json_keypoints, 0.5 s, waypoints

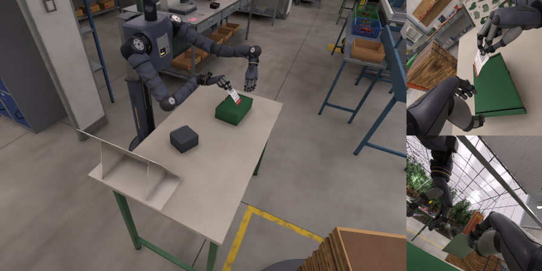R 558 7 990, 87 -15 -47, 46 -8 89, 0, tips 15 39 124, 24 49 125, 6 51 125, -10 43 56, -22 42 51. L 640 129 958, -1 5 -100, -19 98 5, 50, tips 15 -14 124, 21 -79 125, 4 -80 125, -12 -80 122, -28 -82 109. Base. Camera 851 -1203 1721, -26 69 -68, 92 38 4
{"right": {"points": [453.0, 25.2, 1046.2, 553.2, 8.1, 981.5, 562.3, 6.5, 999.2], "thumb": [14.5, 39.4, 124.0], "index": [23.7, 49.0, 125.2], "middle": [6.0, 51.5, 125.4], "ring": [-10.1, 43.1, 55.8], "little": [-21.9, 41.7, 50.8]}, "left": {"points": [641.6, 122.9, 1077.9, 633.7, 163.4, 959.9, 646.8, 94.7, 956.3], "thumb": [15.1, -14.4, 124.2], "index": [20.9, -79.2, 125.3], "middle": [4.4, -79.8, 125.3], "ring": [-12.4, -80.4, 121.5], "little": [-27.6, -81.8, 109.4]}, "base": [0.0, 0.0, 0.000]}

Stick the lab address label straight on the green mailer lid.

{"right": {"points": [476.8, 38.6, 1033.7, 577.0, 22.6, 969.0, 586.2, 21.1, 986.7], "thumb": [16.6, 53.4, 119.1], "index": [23.1, 47.0, 124.3], "middle": [5.6, 46.1, 122.9], "ring": [-10.4, 42.5, 56.0], "little": [-21.5, 41.7, 50.8]}, "left": {"points": [641.8, 124.1, 1077.8, 633.9, 164.8, 959.8, 647.0, 95.8, 956.1], "thumb": [15.2, -13.8, 124.4], "index": [21.6, -79.6, 125.3], "middle": [4.4, -79.6, 125.2], "ring": [-12.5, -80.9, 121.5], "little": [-27.9, -81.7, 109.4]}}
